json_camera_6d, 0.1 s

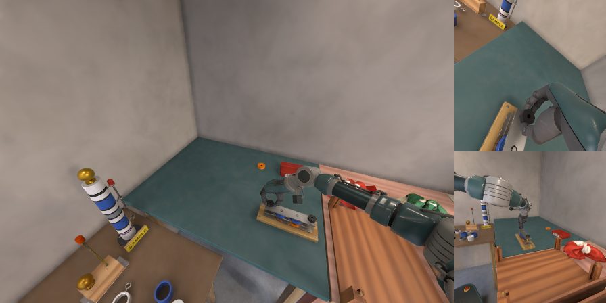R 192 228 677, 0 82 57, -88 -27 40, 23, tips 14 27 124, 24 63 126, 6 65 125, -10 43 56, -22 42 51. Base. Camera 1453, 0 -82 -57
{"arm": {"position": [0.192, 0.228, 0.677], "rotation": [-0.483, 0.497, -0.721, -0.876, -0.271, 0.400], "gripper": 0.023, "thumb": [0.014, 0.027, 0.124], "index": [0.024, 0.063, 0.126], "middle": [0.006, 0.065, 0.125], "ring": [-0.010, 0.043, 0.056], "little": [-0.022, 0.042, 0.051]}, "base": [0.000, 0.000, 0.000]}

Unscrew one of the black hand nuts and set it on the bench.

{"arm": {"position": [0.193, 0.228, 0.677], "rotation": [-0.487, 0.492, -0.722, -0.873, -0.270, 0.405], "gripper": 0.008, "thumb": [0.016, 0.042, 0.120], "index": [0.022, 0.053, 0.122], "middle": [0.006, 0.055, 0.122], "ring": [-0.011, 0.043, 0.056], "little": [-0.021, 0.041, 0.051]}, "base": [0.000, 0.000, 0.000]}
